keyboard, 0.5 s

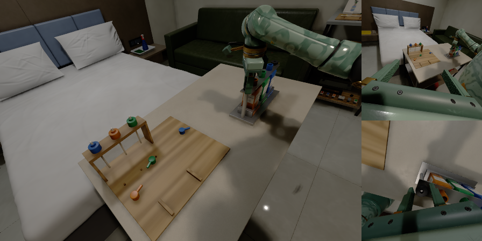R 210 346 534, 0 100 0, 17 0 99, 39. L -18 84 -228, -25 35 90, 97 6 25, 110. Base. Camera 509, -8 67 74, 99 12 0

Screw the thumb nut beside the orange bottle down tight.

R> a1 e2 x39
